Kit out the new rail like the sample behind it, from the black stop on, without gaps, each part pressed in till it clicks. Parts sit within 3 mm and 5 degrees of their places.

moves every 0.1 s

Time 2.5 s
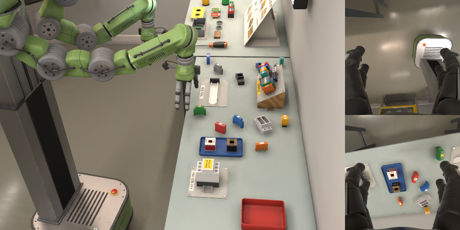C538 R499736581500600500527500596126t518426647i518574647m482574647r482426647e424694576 L457755697500600500473500404126t518574647i518426647m482426647r482574647e388713669

R498499499 L499499499
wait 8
Lt500499500i500502500m500502500r500498500
Lt500496500i500505501m500505501r500495501
Lt500491502i500510502m500520505r500480505
Lt500490502i500511502m500524505r500476505
Lt500490501i500511501m500524504r500476504
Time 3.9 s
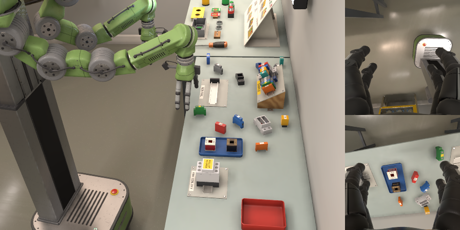C538 R499736581500600500527500596126t518426647i518574647m482574647r482426647e424694576 L457755696500600500473500404112t518565648i518436648m482445651r482555651e388713669

Lt500491501i500510501m500524502r500476502
Lt500492500i500509500m500524500r500476500
Lt500491499i500509499m500524498r500476498
Lt500491499i500508499m500523497r500477497
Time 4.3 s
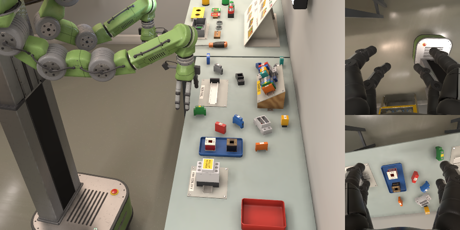C538 R499736581500600500527500596126t518426647i518574647m482574647r482426647e424694576 L457755696500600500473500404089t518553648i518448648m482473651r482527651e388713669

Lt500489498i500508499m500522495r500478495
Li500507499m500516496r500484496
Li500505499
hold
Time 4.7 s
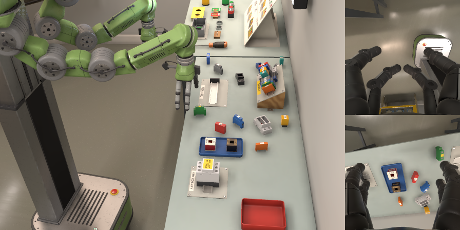C538 R499736581500600500527500596126t518426647i518574647m482574647r482426647e424694576 L457755697500600500473500404073t518544647i518456647m482491647r482509647e388713669

hold
hold
L498499499
L497498499
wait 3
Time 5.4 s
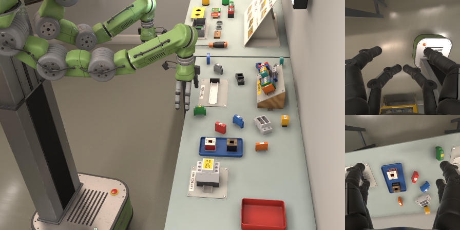C538 R499736581500600500527500596126t518426647i518574647m482574647r482426647e424694576 L457754696500600500473500404072t518544647i518456647m482491647r482509647e388713669

R494499496500501500500 L502500498500504500500
R488499491500502500500 L505499497500508500500
R479499483500504500500 L511499495500516500500
R470499475500506500500 L517499493500524500500
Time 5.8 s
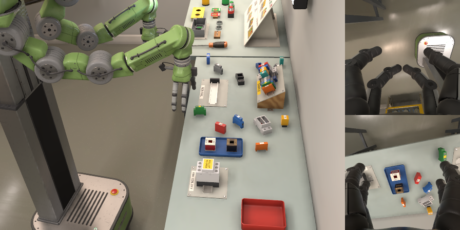C538 R495736578500600500530500595126t518426647i518574647m482574647r482426647e421697574 L459755696500600500462500408072t518544647i518456647m482491647r482509647e390713669

R460500466500508500500 L524499490500532499500
R454500461500509500500 L529499488500537499500
R450500458500510501500 L532499487500539499500
R450500458500511501500 L533498487500539500500
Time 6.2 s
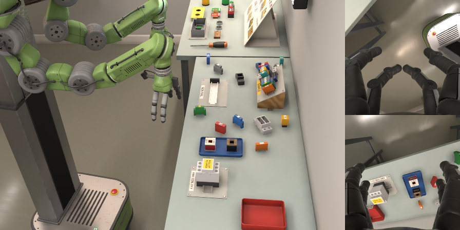C538 R477736563501600500542499591126t518426647i518574647m482574647r482426647e405702567 L471755691500600500422500438072t518544647i518456647m482491647r482509647e400714671

R449503458500511501500 L533498486500540499500
R451506459500510501500 L534499485500540499500e529496500
R457509464500508502500 L534501484500540499500
R464509470499507502500 L534503483500540499500
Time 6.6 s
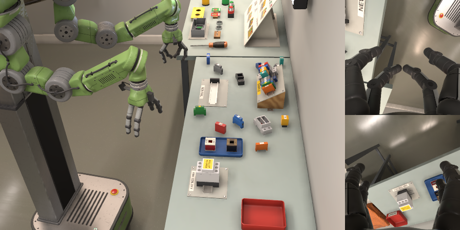C538 R458738547501600501554499584126t518426647i518574647m482574647r482426647e387704562 L486755685499600500400499491072t518544647i518456647m482491647r482509647e413713672

R474508479499505501500 L534507483500540499500
R484505486500504501500 L534510482500540499500
R492503493500502501500 L534513481500540499500
L532515481500539499500
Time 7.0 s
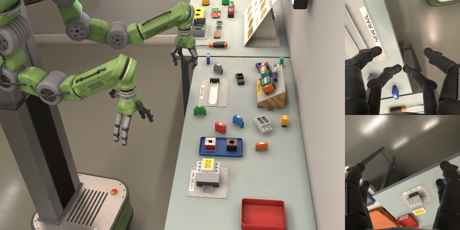C538 R450741541500600501559499581126t518426647i518574647m482574647r482426647e381706561 L501759677499600500412499547072t518544647i518456647m482491647r482509647e426713670

L528514483500535499500
Re496485502 L522512486500529499500e520503495
L514508490500520499500e514503496
L507504493500512499500e507500497
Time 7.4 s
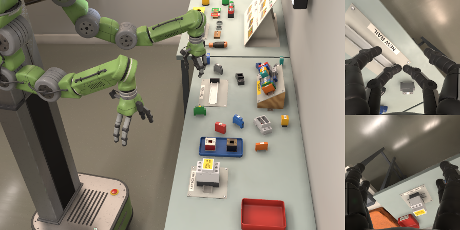C538 R450741541500600500559500581126t518426647i518574647m482574647r482426647e380703562 L511764671499600500439499580072t518544647i518456647m482491647r482508647e435713668

L502501497500505499500
L500500499
hold
hold
hold
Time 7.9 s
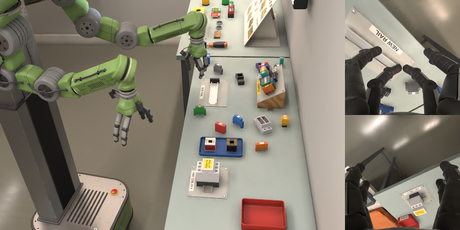C538 R450741541500600500559500581126t518426647i518574647m482574647r482426647e380703562 L512765670500600500443499582072t518544647i518456647m482491647r482509647e435713667

hold
R498499500
hold
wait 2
B502500499
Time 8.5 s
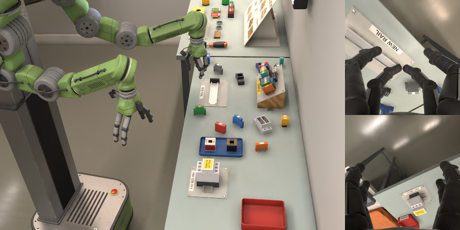C538 R450741541500600500559500581126t518426647i518574647m482574647r482426647e380703562 L512765670500600500443500582072t518544647i518456647m482491647r482509647e435713667

B507500496
B516499491
B525498485
B532498481
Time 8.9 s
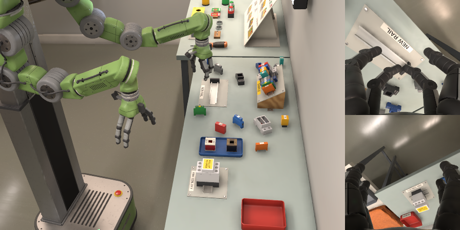C538 R454740536500600500561500579126t518426647i518574647m482574647r482426647e384703559 L520765663500600500446500584072t518544647i518456647m482491647r482509647e442713663

R502502497 B539498477
B544497474
B549496471
B551496469
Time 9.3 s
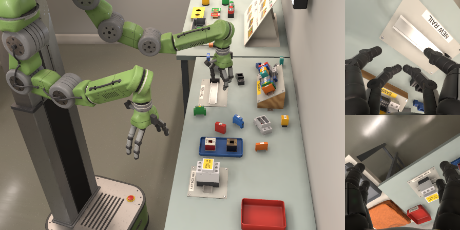C538 R465741520500600500567500574126t518426647i518574647m482574647r482426647e396703550 L541765643500600500452500588072t518544647i518456647m482491647r482509647e461713650

B553496468
B553496468
B552496469
B549497470
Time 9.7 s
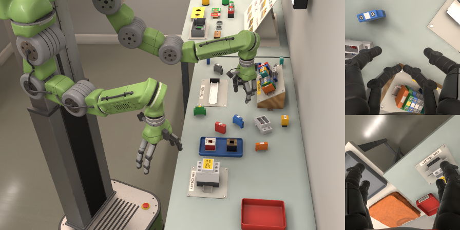C538 R476741502500600500574500568126t518426647i518574647m482574647r482426647e409703538 L562765616500600501461499592072t518544647i518456647m482491647r482509647e484713631

B545497473
B540498476
B534498480
B527499484
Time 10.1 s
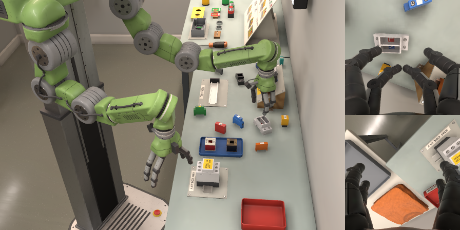C538 R483741488500600500578500563126t518426647i518574647m482574647r482426647e419703528 L577765596500600501467499594072t518544647i518456647m482491647r482508647e500713616

B519499489
B510499494
hold
L497498502
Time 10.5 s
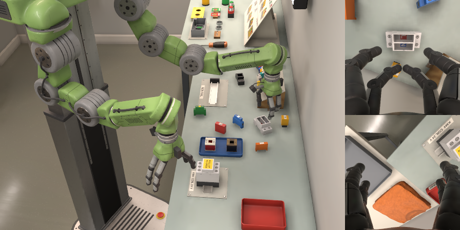C538 R484741485500600500579500561126t518426647i518574647m482574647r482426647e422703525 L580765592500600501468499595072t518544647i518456647m482491647r482509647e505713610

hold
hold
hold
hold
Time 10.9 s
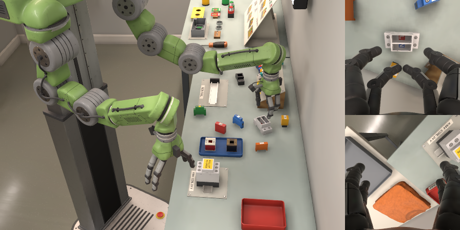C538 R484741485500600500579500561126t518426647i518574647m482574647r482426647e422703525 L579765592500600500468500595072t518544647i518456647m482491647r482509647e505713611

hold
hold
hold
L498505501
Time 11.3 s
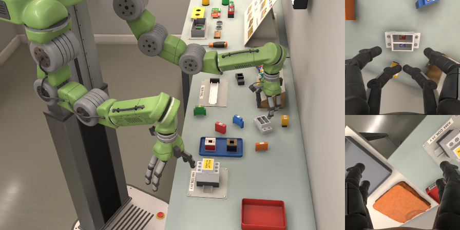C538 R484741485500600500579500561126t518426647i518574647m482574647r482426647e422703525 L580765592500600500468500595072t518544647i518456647m482491647r482509647e505713610

L498512501
L499516501
L499515500
L499508500
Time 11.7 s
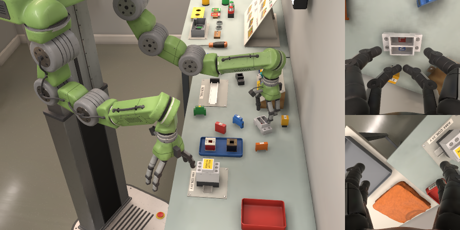C538 R484741485500600500579500561126t518426647i518574647m482574647r482426647e422703525 L580772592500600501468499595072t518544647i518456647m482491647r482509647e505715611

L498502500
hold
hold
L499503500499500500500t500497500i500502500m500503500r500497500
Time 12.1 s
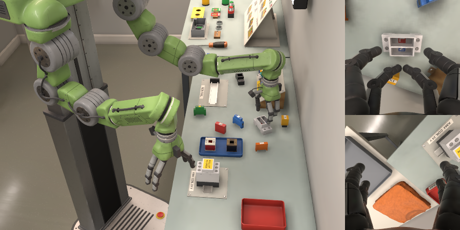C538 R484741485500600500579500561126t518426647i518574647m482574647r482426647e422703525 L579772592500600500468500595072t518544647i518456647m482492647r482508647e505715611

L499508500t500495500i500505500m500505500r500495500
L499513500t500495500m500504500r500496500
L499515500t500495500i500505500
L499513499t500495500i500505500
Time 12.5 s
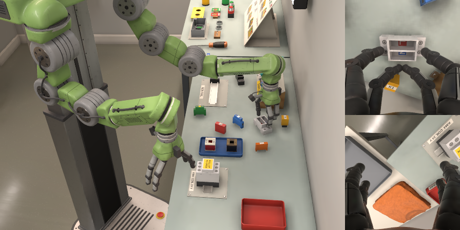C538 R484741485500600500579500561126t518426647i518574647m482574647r482426647e422703525 L580778592499600500468500595061t518538647i518461647m482493648r482507648e505716611

L499508500t500495500i500505500
L499503500t500495500i500505500
Lt500495500i500505500
Lt500495500i500505500
Lt500495500i500506500
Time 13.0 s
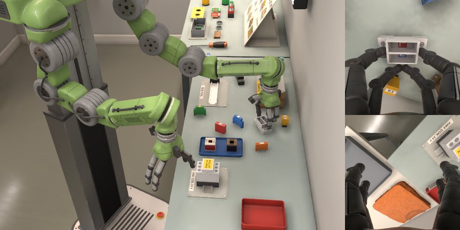C538 R484741485500600500579500561126t518426647i518574647m482574647r482426647e422703525 L580779592500600500468500595049t518532647i518467647m482493648r482507648e505717611

Lt500494499i500509498m500510495r500490495
Lt500482495i500527492m500526485r500474485
Lt500471489i500542482m500539472r500461472
Lt500468487i500545479m500541468r500459468
Lt500467487i500545479m500542468r500458468
Lt500468487
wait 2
L496493504500503500500
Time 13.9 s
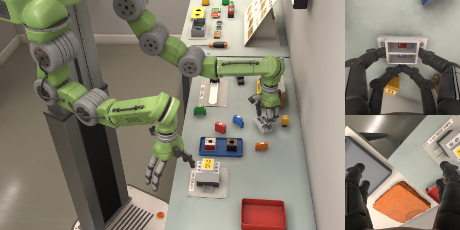C538 R484741485500600500579500561126t518426647i518574647m482574647r482426647e422703525 L580779592500600500468500595045t518530646i518469646m482495646r482504646e504717611

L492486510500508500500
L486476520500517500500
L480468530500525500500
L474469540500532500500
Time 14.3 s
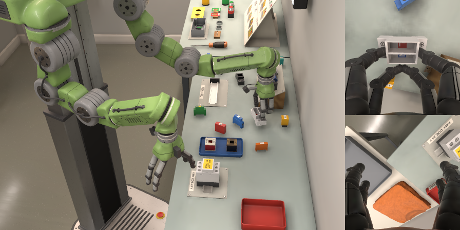C538 R484741485500600500579500561126t518426647i518574647m482574647r482426647e422703525 L575771600500600500490500600045t518530646i518469646m482495646r482504646e499719615

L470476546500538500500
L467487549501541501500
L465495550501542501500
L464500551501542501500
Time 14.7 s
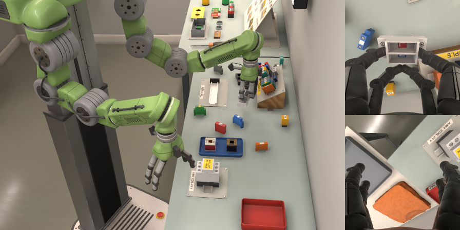C538 R484741485500600500579500561126t518426647i518574647m482574647r482426647e422703525 L562764619501600500545500589045t518530646i518469646m482495646r482504646e488724623

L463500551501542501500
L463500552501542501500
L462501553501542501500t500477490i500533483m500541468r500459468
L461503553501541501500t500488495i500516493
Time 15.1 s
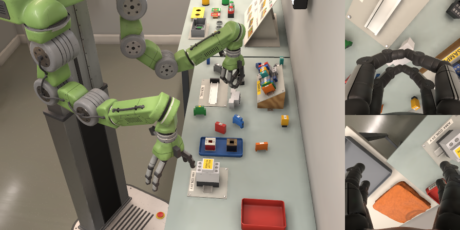C538 R484741485500600500579500561126t518426647i518574647m482574647r482426647e422703525 L547764641501600500588499548000t518508639i518498636m482495646r482504646e476729629

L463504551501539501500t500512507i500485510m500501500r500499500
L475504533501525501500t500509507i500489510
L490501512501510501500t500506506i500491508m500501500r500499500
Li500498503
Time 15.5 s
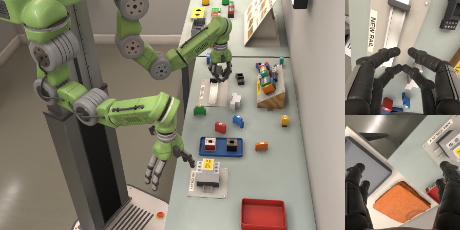C538 R484741485500600500579500561126t518426647i518574647m482574647r482426647e422703525 L537766655500600500599500513013t518516646i518488646m482493648r482506648e469731631

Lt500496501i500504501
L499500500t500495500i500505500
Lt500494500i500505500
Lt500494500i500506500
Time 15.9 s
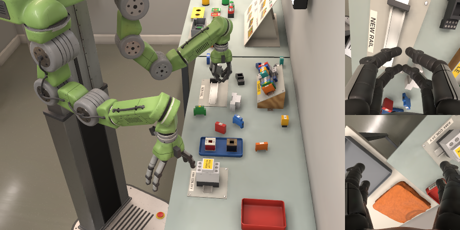C538 R484741485500600500579500561126t518426647i518574647m482574647r482426647e422703525 L537766655500600501599500513003t518511647i518492647m482493648r482507648e470731631

Lt500513500i500492499
Lt500518501i500491500
Lt500528504i500482505
Lt500528502i500482504
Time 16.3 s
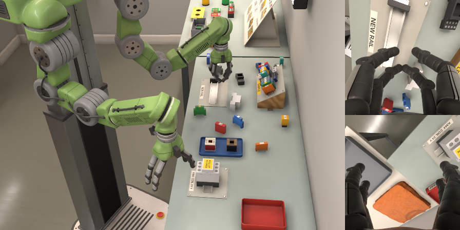C538 R484741485500600500579500561126t518426647i518574647m482574647r482426647e422703525 L537766655500600501599500513027t518527648i518484647m482493648r482507648e470731631

Lt500528500i500482503
Lt500529497i500482502
Lt500521497i500482501
Li500482500
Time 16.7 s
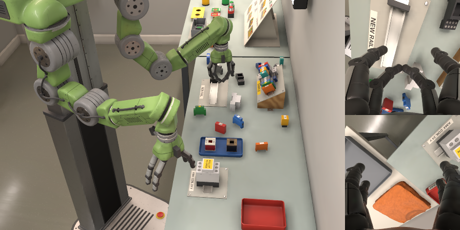C538 R484741485500600500579500561126t518426647i518574647m482574647r482426647e422703525 L537766655500600501599500513083t518562648i518462652m482493648r482507648e470731631

Li500486499
Li500487498
Li500488497
Li500489497
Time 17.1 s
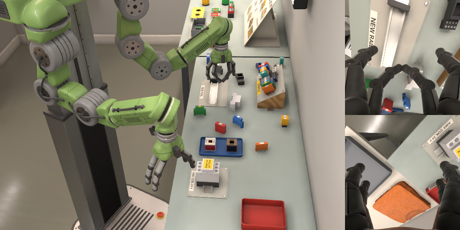C538 R484741485500600500579500561126t518426647i518574647m482574647r482426647e422703525 L537766655500600501599500513104t518566647i518446650m482493648r482507648e470731631

Li500490497
L499499499500499500500
L501499496500495500500
Re501501500 L505499492500490500500i500498499e502494498
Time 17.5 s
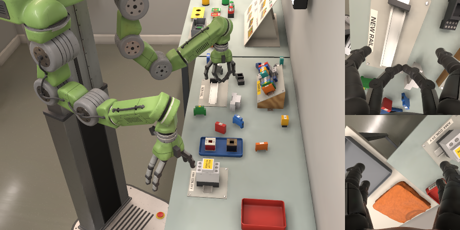C538 R484741485500600500579500561126t518426647i518574647m482574647r482426647e422703525 L538766654500600501599500516113t518566647i518437647m482493648r482507648e470731631

L510500485500481500500
L515499479500472499500
L520500473500463499500
L522501470499458499500
